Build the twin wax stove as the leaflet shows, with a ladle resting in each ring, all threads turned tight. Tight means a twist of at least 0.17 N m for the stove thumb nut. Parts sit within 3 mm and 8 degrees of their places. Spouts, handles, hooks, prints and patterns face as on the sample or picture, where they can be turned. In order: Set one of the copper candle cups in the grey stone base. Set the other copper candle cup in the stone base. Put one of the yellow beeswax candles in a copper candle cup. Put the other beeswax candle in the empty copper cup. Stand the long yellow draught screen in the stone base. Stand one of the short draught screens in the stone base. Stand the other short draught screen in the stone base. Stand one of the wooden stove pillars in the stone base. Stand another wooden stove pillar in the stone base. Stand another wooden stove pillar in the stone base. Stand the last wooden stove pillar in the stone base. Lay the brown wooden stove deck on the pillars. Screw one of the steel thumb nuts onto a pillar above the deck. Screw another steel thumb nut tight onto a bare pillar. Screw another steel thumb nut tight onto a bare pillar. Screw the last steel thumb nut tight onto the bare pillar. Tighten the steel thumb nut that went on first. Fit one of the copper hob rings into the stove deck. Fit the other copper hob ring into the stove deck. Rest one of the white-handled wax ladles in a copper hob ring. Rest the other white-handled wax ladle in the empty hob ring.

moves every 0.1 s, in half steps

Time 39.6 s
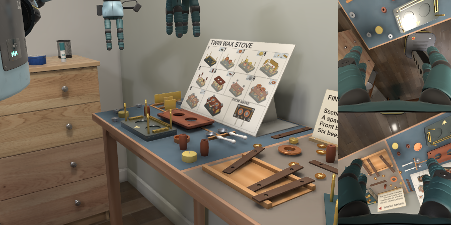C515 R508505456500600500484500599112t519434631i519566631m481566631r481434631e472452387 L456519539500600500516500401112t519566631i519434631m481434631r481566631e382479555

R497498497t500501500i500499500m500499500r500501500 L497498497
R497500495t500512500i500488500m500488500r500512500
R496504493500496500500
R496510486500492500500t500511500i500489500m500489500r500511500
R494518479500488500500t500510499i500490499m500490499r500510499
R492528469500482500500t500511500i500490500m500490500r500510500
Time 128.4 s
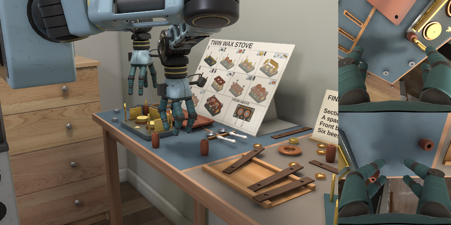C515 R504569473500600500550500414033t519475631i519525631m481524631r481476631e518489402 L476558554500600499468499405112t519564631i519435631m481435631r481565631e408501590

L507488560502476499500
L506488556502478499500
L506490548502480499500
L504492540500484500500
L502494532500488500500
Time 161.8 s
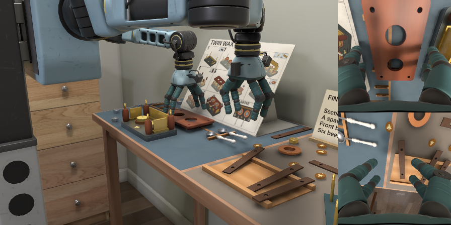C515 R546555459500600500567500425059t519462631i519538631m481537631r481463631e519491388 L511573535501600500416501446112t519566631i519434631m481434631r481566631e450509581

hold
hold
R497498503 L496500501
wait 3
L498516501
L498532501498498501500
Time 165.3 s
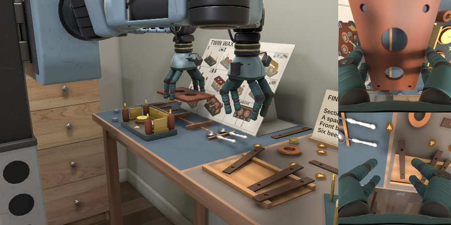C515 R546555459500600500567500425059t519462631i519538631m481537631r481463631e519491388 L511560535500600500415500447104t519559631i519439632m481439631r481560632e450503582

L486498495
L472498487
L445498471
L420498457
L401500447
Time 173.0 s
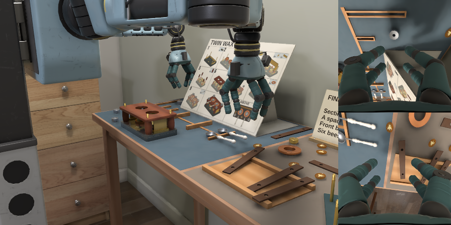C515 R546555460500600500567500425059t519462631i519538631m481537631r481463631e519490388 L511566596509598482586501551035t519526631i519475631m481475631r481525631e430507594

L496558499
hold
L498510499
hold
hold
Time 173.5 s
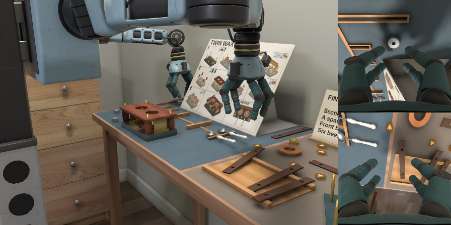C515 R546555460500600500567500425059t519462631i519538631m481537631r481463631e519490388 L511574596510598483586500550035t519526631i519475631m481475631r481525631e430510593

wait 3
L498498499
hold
hold
L497514495
L494530493499498498500
L494542493
L495538497
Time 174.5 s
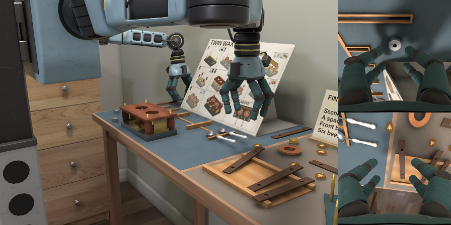C515 R546555460500600500567500425059t519462631i519538631m481537631r481463631e519490388 L511578595510598483586500551035t519526631i519475631m481475631r481525631e430511593

L498526499
L498512499
hold
Lt500494500i500506500m500506500r500494500
Lt500496499i500504499m500504499r500496499
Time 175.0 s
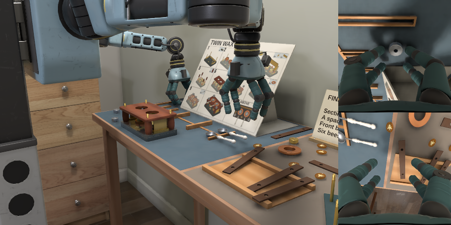C515 R546555460500600500567500425059t519462631i519538631m481537631r481463631e519490388 L511581595511598483586500551035t519526631i519475631m481475631r481525631e430513592

Lt500491497i500514496m500514496r500486496
Lt500485495i500523492m500522492r500477492
Lt500485494i500524490m500523490r500476490
Lt500488497i500517494m500514495r500486495
Lt500493499i500510497m500499501r500501501
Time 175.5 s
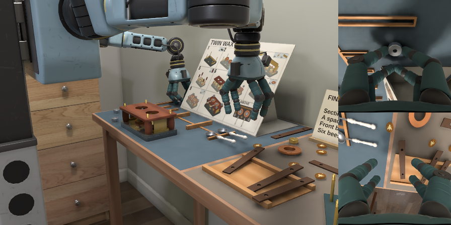C515 R546555460500600500567500425059t519462631i519538631m481537631r481463631e519490388 L511581595510598483586500551019t519518629i519483629m481494625r481506626e430513592

Lt500495499i500508498m500496502r500504502
Lt500495499m500497502
hold
hold
L498484499
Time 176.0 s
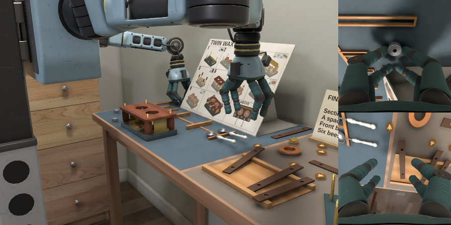C515 R546555460500600500567500425059t519462631i519538631m481537631r481463631e519490388 L511581595511598483586500551020t519518630i519482630m481490628r481509628e430513592

L498462499
L498426501
L495398497502500501500
L482388488507500504500t500494498i500510497m500502499r500499500
L466402472513500509500t500492497i500513495m500504498r500496498e480450518
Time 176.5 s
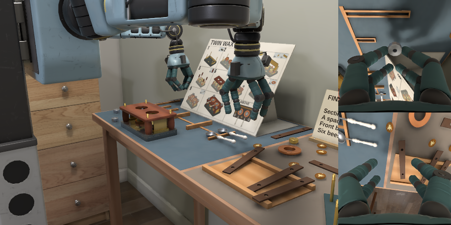C515 R546555460500600500567500425059t519462631i519538631m481537631r481463631e519490388 L509565594510598485586499551020t519518630i519482630m481491628r481509628e428507594

L447454456522500513500t500490496i500515494m500506497r500494497e473468515
L436510444527500518500t500489496i500517493m500507497r500492497
L445544455522500515500t500488496i500520492m500508497r500492497
L463550470513500511500t500487495i500522490m500509495r500491495
L482536486
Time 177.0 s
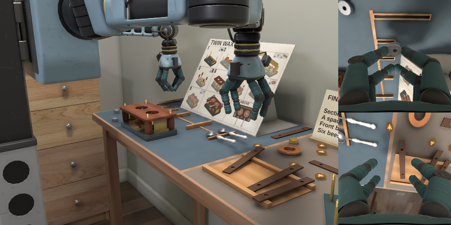C515 R546555460500600500567500425059t519462631i519538631m481537631r481463631e520490388 L500566586501600499586499551019t519518630i519483630m481494626r481506626e423504597

Lt500491498i500515495m500502499r500498499
Lt500496499i500508497m500496502r500504502
hold
Lt500495498
Lm500499500
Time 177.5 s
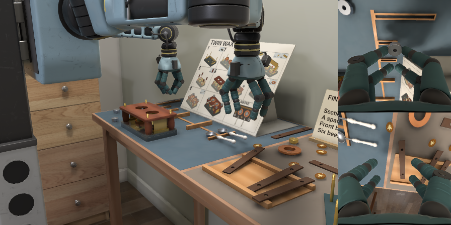C515 R546555460500600500567500425059t519462631i519538631m481537631r481463631e520490388 L499568585500600500586500551020t519518630i519482630m481491628r481509628e423505597

B498503500
B492511500
B484522500
B476534500
B470544500
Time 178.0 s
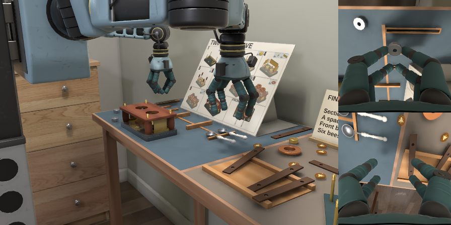C515 R535555464500600500566500425059t519462631i519538631m481537631r481463631e510490392 L488568590500600500586500551020t519518630i519482630m481491627r481509628e414505600

L493498504 B465550500
B463553500
B464552499
B467548499
B471541500
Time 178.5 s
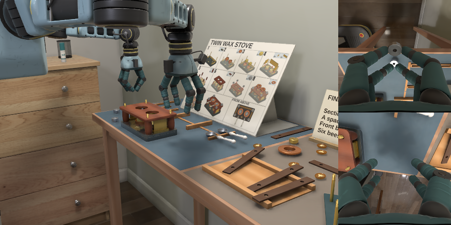C515 R505554477501600500566500425059t519462631i519538631m481537631r481463631e481490404 L459568603500600500586500551020t519518630i519482630m481491627r481509628e386505613

B477532500
B485521500
B493510500
hold
hold
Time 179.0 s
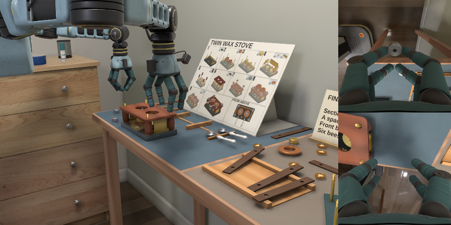C515 R497555481500600500566500425059t519462631i519538631m481537631r481463631e470490409 L450568607500600500586500551020t519518630i519482630m481491627r481509628e375505617

hold
hold
hold
hold
hold
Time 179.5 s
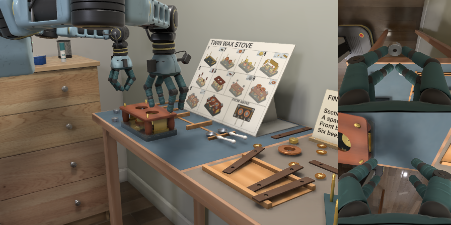C515 R497554481500600500566500425059t519462631i519538631m481537631r481463631e470490409 L450568607500600500586500551020t519518630i519482630m481491627r481509628e375505618

hold
hold
hold
hold
L505496488500492500500
L514492474498482499500
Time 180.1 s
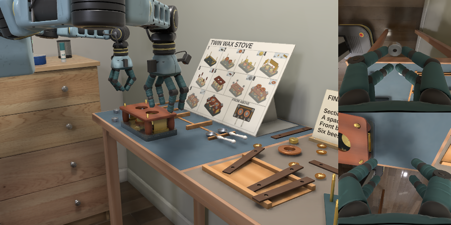C515 R497554481500600500566500425059t519462631i519538631m481537631r481463631e470490409 L451568606500600500585500553020t519518630i519482630m481491627r481509628e375505617

L529486445497462497500
L543480420495444495500
L556476398494428493500t500494498i500510497m500501500r500499499
L563474386494420491500t500492498i500513496m500503499r500496498
L566472381493416489500t500491497i500515494m500506498r500494497
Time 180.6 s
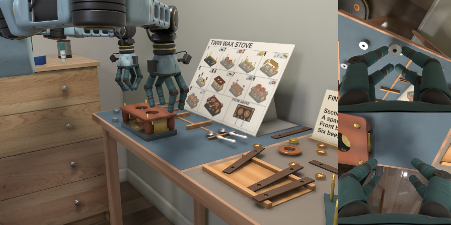C515 R497555480500600500566500425059t519462631i519538631m481537631r481463631e470490409 L460565590504600497559500581020t519518630i519482630m481491627r481508627e384506614

L566472379495414487500t500489496i500517493m500507497r500493497
L565472378495414487500t500488495i500520492m500508496r500492496
L565472378497414488500t500486495i500522491m500510495r500491496
L565472378497414488500i500522490r500491495
L564472380499414488500
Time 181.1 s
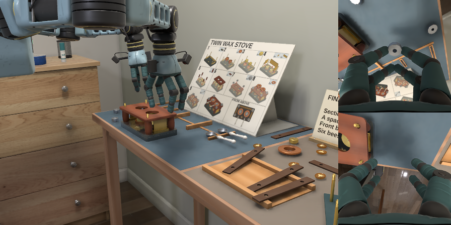C515 R497555480500600500566500425059t519462631i519538631m481537631r481463631e470490409 L476559562513599501495500600018t519517630i519483630m481494626r481506626e400507602

L563474384501418487500
L557480394501424489500
L541498421502444491500
L523516453502466493500
L508520481501484496500
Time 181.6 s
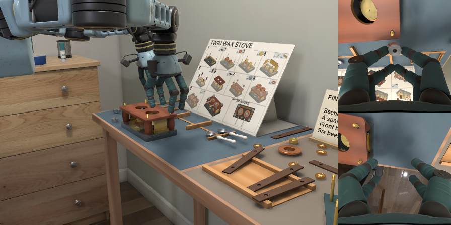C515 R497555480500600500566500425059t519462631i519538631m481537631r481463631e470490409 L486558545517598510454499589018t519517630i519483630m481494626r481505626e414506585

hold
Lt500492497i500515494m500502499r500498499
Lt500496499i500509497m500496502r500504502
hold
Lm500497501
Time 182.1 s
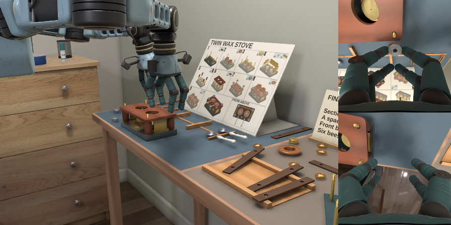C515 R497555480500600500566500425059t519462631i519538631m481537631r481463631e470490409 L486559545518598510453500588020t519519630i519483630m481492628r481508627e414507585

Li500508497m500499500
hold
L497500503
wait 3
L491500496
L483502490
L478504487
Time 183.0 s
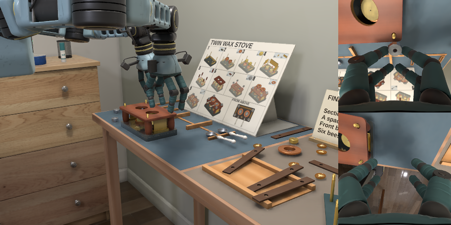C515 R497555480500600500566500425059t519462631i519538631m481537631r481463631e470490409 L486559545518598510453500588020t519519630i519483630m481491628r481509628e414508585

L478508487
L485510489
L490514494
L495516497
L496516501
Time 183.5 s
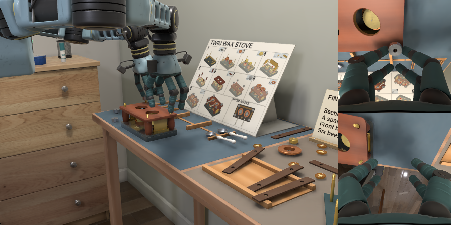C515 R497555480500600500566500425059t519462631i519538631m481537631r481463631e470490409 L483562542518598510453500588020t519519630i519483630m481491628r481509628e413509586

L496512501
hold
hold
hold
R494498508499510502500 L499500498500522500500
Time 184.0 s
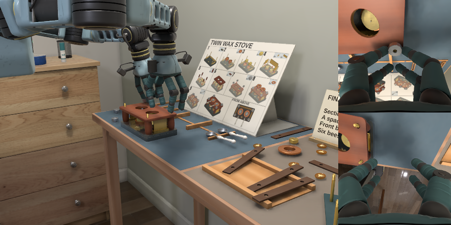C515 R497555480500600500566500425059t519462631i519538631m481537631r481463631e470490409 L483563542518598509453500588020t518519630i519483630m481491628r481509628e413510585

R492498517495524505500 L500500494500550500500t500493498i500511496m500502499r500497499
R487498530492544510500 L501500487500590500500t500491497i500514495m500505498r500495498
R484500543491560515500 L500500484500620500500t500494498i500508497m500499500r500500499
R480500551491572519500 L497500480500638500500t500493498i500511497m500501500r500499500
R479500553493578520500 L492498479500646500500t500491497i500513495m500503499r500497499
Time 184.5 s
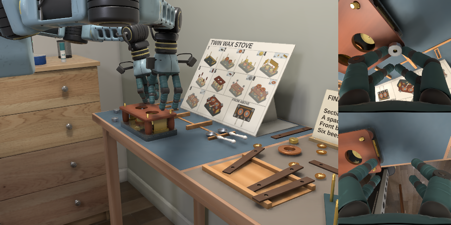C515 R495555487492600496540500408059t519462631i519538631m481537631r481463631e476489416 L483564540519598498513500599020t518518630i519483630m481492627r481508627e412509588

R478498551495580522500 L489498480498650499500t500490497i500516494m500506498r500495498
R478498551497580521500e517494535 L485498483498650499500t500488496i500518493m500507497r500493497
R478500549500580523500 L482498486498650499500t500486495i500520491m500509495r500491495
R478500549502580522500 L479500489499650498500i500521491m500509495r500490495
R478500549506580523500 L478500493499652498500r500491495
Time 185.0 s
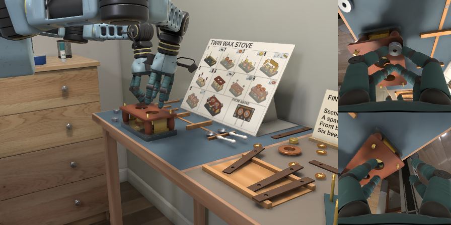C515 R490555498474596506478500402059t519462631i519538631m481537631r481462631e479489424 L480564536505598480597500526018t519518630i519483630m481494626r481506627e412508588

R478500549508580523500 L477500498500652500500
R478500549511580520500 L478500502500650500500
R477500547513580519500 L479500508500650500500
R475500548517580516500 L480500511499650498500
R475504546517576516500 L481500515499652498500
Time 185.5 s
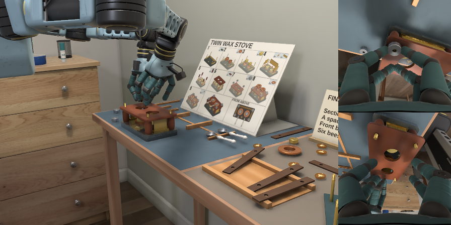C515 R486555509471591530428500431059t519462631i519538631m481537631r481462631e478491421 L475564537485598486569500427018t519517630i519483630m481494626r481506626e416506582

R480520534513556511500 L486500518500652500500
R487536520510534508500e497508495 L489500520500652500500
R494542508505516503500 L495500520500650500500
R497536503 L499500521500650500500
R496526501 L503500520500650500500
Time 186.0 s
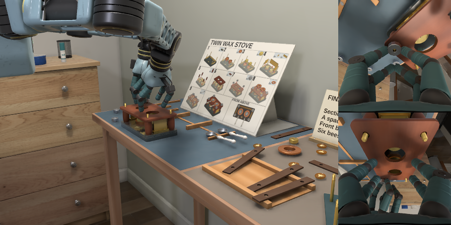C515 R484562513474588541415500447059t519462631i519538631m481537631r481462631e477493420 L474564541481598506468499405018t519517630i519483630m481494626r481506626e419503577

R496520499 L507498519500652500500
R496518501 L510500516500652500500
R496520501 L514500513502652499500
L517500508502652499500
R496520501t500500501 L518500506500646500500
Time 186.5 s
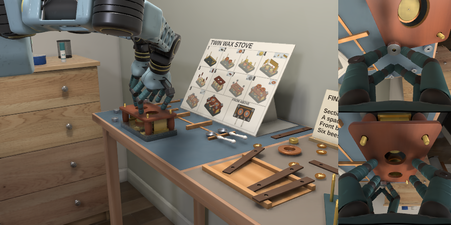C515 R484563513475588541415500447060t519462630i519538631m481537631r481462631e478493420 L477564544494598519404500473018t519516630i519482631m481494626r481506626e419499578

Rt500499501 L517500502500626500500
L512500499500598500500i500523489
L508500498500560500500
Ri500499501 L502500499500530500500
hold
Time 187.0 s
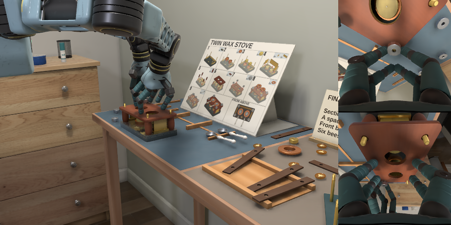C515 R484563513475588540415500448060t518463631i519539630m481537631r481462631e478493420 L480564544507598519407500537018t519516630i519482631m481494626r481506626e417498581

hold
hold
Rt501498501 L498498501t500491497i500518493m500507497r500493497
Ri500498502 Lt500497499i500506498m500502499r500498499
L498496501t500501500i500499500m500499500r500501500
L498496501500496500500t500503500i500497500m500497500r500503500
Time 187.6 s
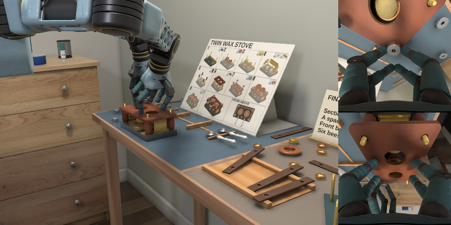C515 R484563513475588540415500448059t518462631i519538631m481537631r481462631e478493420 L480563544508598519407500538022t519517630i519480631m481493627r481507627e417497582

Rt501498501 L498498499500478500500t500505500i500496500m500496500r500504500
L495500497498452501500
Rt501498501 L489500497496416501500t500501500
L485502498496384499500t500501501i500500499m500492503r500509503
L483502498496364499500t500501501i500501500m500490503r500511503
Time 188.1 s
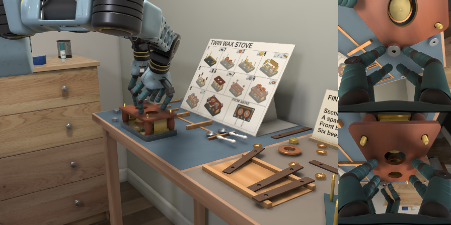C515 R484563513475588540415500448059t518462631i519538631m481537631r481462631e478493421 L478563544500598519400500499028t519521630i519477631m481489627r481511627e418498579

L482502496495356497500t500502501i500500501m500489503r500511503
L483500492495356497500i500500501m500492502r500508502
L485500489495354497500
L488502487497354497500t500501500m500497501
Rt501497500 L492502484498354494500e493522512
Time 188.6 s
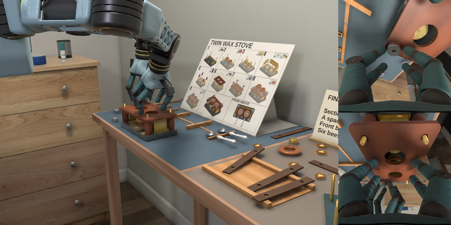C515 R484563513475588540415500448059t518462632i519538631m481537631r481462631e478493420 L474563541487599506460500408030t519523631i519477631m481478631r481523631e418501579

L495502481498354494500
L499502480498354494500
L503500481501354496500
Ri500499501 L508502481501354496500
L512502484503354495500
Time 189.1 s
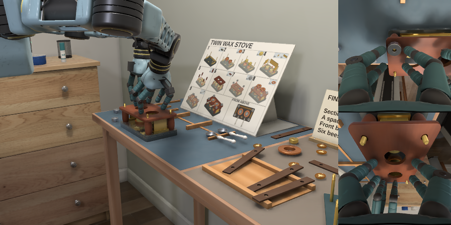C515 R484563513475588540415500447059t518462631i519538631m481537631r481462631e478493421 L475564537492599494560500420031t519524631i519477631m481477631r481523631e416505582

L515502488503354497500
L518502491503354497500
L519502495504354499500
L522502498506354498500
L521502503506354500500
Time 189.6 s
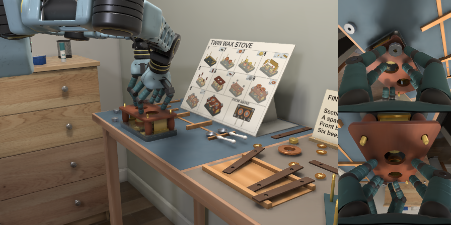C515 R484563513475588540415500447059t518462631i519538631m481537631r481462631e478493421 L479564535501600493599500512031t519524631i519477631m481477631r481523631e416506582

L520500507505354503500
L520500511503354503500
Rt502497500 L517500516503354503500
L513502519503354505500
L509502520503354505500
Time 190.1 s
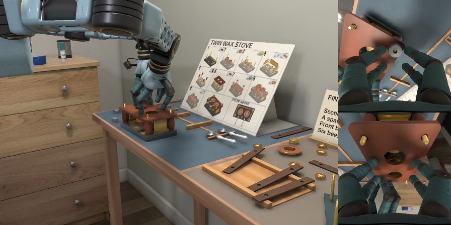C515 R484563513475588540415500447060t519462631i519538631m481537631r481462631e478493421 L482564538502600499539500592031t519524631i519477631m481477631r481523631e417506580

L506502521502358506500t500495500i500506499m500504500r500496500
L501502520501378504500e498512499
Ri500500501 L500502516501406502500t500495500i500506500m500504500
Rt501498501 L499502511501442502500t500495500i500505500m500504500r500496500
L499504504501476502500t500501500i500499500m500504500r500496500
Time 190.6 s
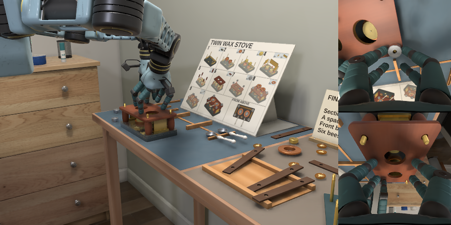C515 R484563513475588540415500447060t519462631i519538631m481537631r481462631e478493421 L483564541500600500468500595021t518519631i519481632m481482631r481518631e417508579

L502502499500512500500t500501500m500504501
L502502493500546500500t500498499i500502499m500501500r500501500
L503502487500586500500t500491497i500512496m500508497r500492497
L499502482500616500500t500485495i500521492m500516492r500484493
L496500478500636500500t500482493i500526489m500521489r500478490
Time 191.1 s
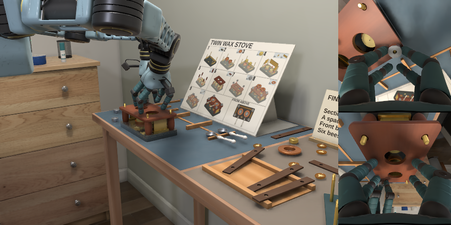C515 R484563513475588540415500447060t519462631i519538631m481537631r481462631e478493421 L483565539500600500515500599019t518518631i519483631m481492627r481508627e417507578

L492500477500644500500m500516492
Rt500497501 L487500481500646500500r500489495
L483500484500648500500
Ri500499501 L480500487498646501500
L479500491501646502500
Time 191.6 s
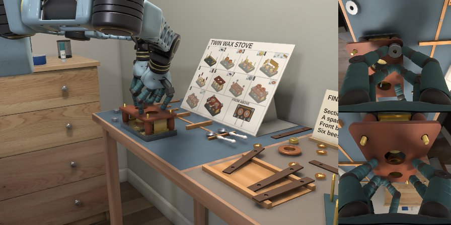C515 R484563513476588540415500448059t518462631i519538631m481537631r481462631e478493420 L480565535500600500593500536018t519518631i519483631m481494626r481506627e417506579

Rt501496500 L476500496501646502500
L475500500500646500500
L477500506500648500500
L478500510500648500500
L481500513501646502500
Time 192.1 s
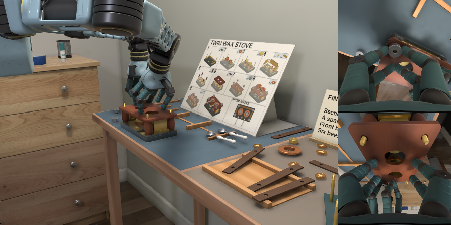C515 R484563513475588540415500447060t518462631i519538631m481537631r481462631e478493420 L475565536501600500577500436018t519517631i519483631m481494626r481506627e416504583

L484500517501646502500
L489500521501646502500
L493500522500648500500
L498500523498646501500
L502500522498646501500
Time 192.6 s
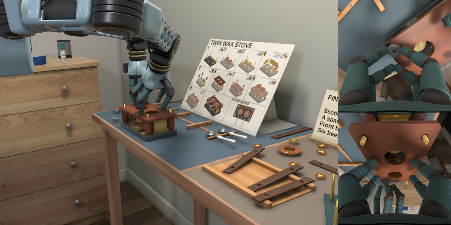C515 R484563513475588540415500447060t518462631i519538631m481537631r481462631e478493420 L474565540501600500493500400018t519517630i519482631m481494626r481506627e414502587

L508500523501646502500
L511502520500648500500
L515502517500648500500
L518502514500648500500
L521500509500646500500
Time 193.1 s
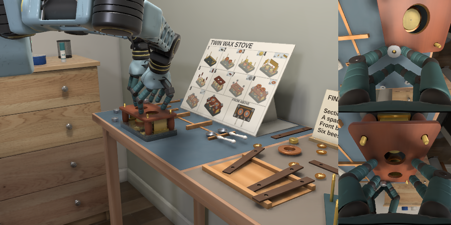C515 R484563513475588540415500447060t518462631i519538631m481537631r481462631e478493421 L477565544500600500406500467018t519516630i519482631m481494626r481506627e414501587

L522500505500642500500
L519500501500622500500
L516500500500596500500t500485495i500526488
L510500499500558500500
hold
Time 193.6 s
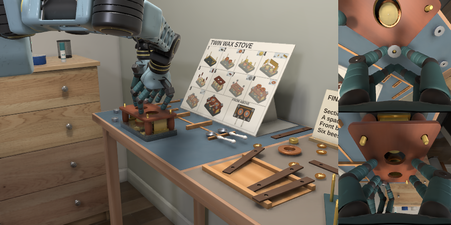C515 R484563513475588540415500447060t518462631i519538631m481537631r481462631e478493421 L480565544500600500408500538018t519517631i519482631m481494626r481506627e416500584

hold
Rt501497501
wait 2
Ri500500502
L501502502
L502502501
hold
L502502501
hold
